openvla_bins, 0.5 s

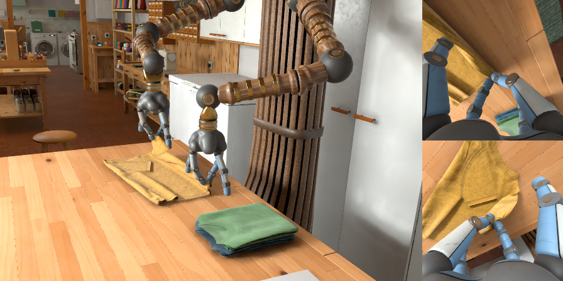R -225 -20 1670, -3 96 29, 82 -14 56, 0, tips 0 -7 181, 116 0 177, 0 12 180, -116 0 177. L -15 132 1431, -3 96 29, 82 -14 56, 0, tips 0 9 180, 115 0 177, 0 -10 179, -116 0 177. Base. Camera 1440, 3 -96 -28

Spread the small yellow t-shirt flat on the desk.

92 148 108 128 128 128 0 128 128 128 128 128 128 128 128 128 128 128 128 117 133 122 128 128 128 1 128 128 128 128 128 128 128 128 128 128 128 128 128 128 128
